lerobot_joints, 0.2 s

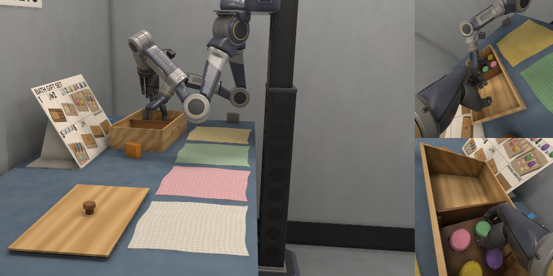R joints 53 -4 -61 105 22 -75 -30, 396 -60 40, -9 11 -99, 79 62 0, 38, tips 17 21 124, 20 74 125, 4 74 125, -12 69 122, -27 70 109. L joints 41 33 -41 109 68 -115 -53, 372 141 202, 0 0 -100, 1 100 0, 30, tips 15 -24 124, 21 -69 125, 4 -69 125, -12 -70 121, -27 -72 109. Torso joints 636. Base. Camera 34 1750 475, 8 -96 -26, -100 -8 2
{"right_j1.pos": 53.3, "right_j2.pos": -4.2, "right_j3.pos": -60.6, "right_j4.pos": 104.7, "right_j5.pos": 21.7, "right_j6.pos": -74.5, "right_j7.pos": -29.7, "right_grip.pos": 40, "right_thumb_x.pos": 17.1, "right_thumb_y.pos": 20.9, "right_thumb_z.pos": 124.4, "right_index_x.pos": 20.0, "right_index_y.pos": 73.6, "right_index_z.pos": 125.5, "right_middle_x.pos": 4.3, "right_middle_y.pos": 74.4, "right_middle_z.pos": 124.7, "right_ring_x.pos": -12.2, "right_ring_y.pos": 68.7, "right_ring_z.pos": 121.6, "right_little_x.pos": -27.2, "right_little_y.pos": 70.4, "right_little_z.pos": 109.0, "left_j1.pos": 40.6, "left_j2.pos": 32.7, "left_j3.pos": -40.5, "left_j4.pos": 109.5, "left_j5.pos": 68.2, "left_j6.pos": -115.1, "left_j7.pos": -53.0, "left_grip.pos": 31, "left_thumb_x.pos": 15.1, "left_thumb_y.pos": -24.4, "left_thumb_z.pos": 124.3, "left_index_x.pos": 21.1, "left_index_y.pos": -69.4, "left_index_z.pos": 125.0, "left_middle_x.pos": 4.2, "left_middle_y.pos": -69.0, "left_middle_z.pos": 124.9, "left_ring_x.pos": -12.3, "left_ring_y.pos": -70.0, "left_ring_z.pos": 121.4, "left_little_x.pos": -27.4, "left_little_y.pos": -71.5, "left_little_z.pos": 109.4, "t1.pos": 635.6, "forward.pos": 0.0, "left.pos": 0.0, "turn_left.pos": 0.0}

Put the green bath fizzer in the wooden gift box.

{"right_j1.pos": 53.3, "right_j2.pos": -4.1, "right_j3.pos": -60.6, "right_j4.pos": 104.8, "right_j5.pos": 21.7, "right_j6.pos": -74.5, "right_j7.pos": -29.7, "right_grip.pos": 24, "right_thumb_x.pos": 17.9, "right_thumb_y.pos": 34.0, "right_thumb_z.pos": 121.4, "right_index_x.pos": 19.7, "right_index_y.pos": 64.6, "right_index_z.pos": 123.7, "right_middle_x.pos": 4.5, "right_middle_y.pos": 71.1, "right_middle_z.pos": 123.5, "right_ring_x.pos": -12.2, "right_ring_y.pos": 68.6, "right_ring_z.pos": 121.6, "right_little_x.pos": -27.2, "right_little_y.pos": 70.2, "right_little_z.pos": 109.0, "left_j1.pos": 40.6, "left_j2.pos": 32.7, "left_j3.pos": -40.5, "left_j4.pos": 109.5, "left_j5.pos": 68.2, "left_j6.pos": -115.1, "left_j7.pos": -53.0, "left_grip.pos": 31, "left_thumb_x.pos": 15.0, "left_thumb_y.pos": -24.5, "left_thumb_z.pos": 124.3, "left_index_x.pos": 21.1, "left_index_y.pos": -69.4, "left_index_z.pos": 125.0, "left_middle_x.pos": 4.2, "left_middle_y.pos": -68.7, "left_middle_z.pos": 125.0, "left_ring_x.pos": -12.4, "left_ring_y.pos": -69.3, "left_ring_z.pos": 121.4, "left_little_x.pos": -27.5, "left_little_y.pos": -72.3, "left_little_z.pos": 109.4, "t1.pos": 635.7, "forward.pos": 0.0, "left.pos": 0.0, "turn_left.pos": 0.0}
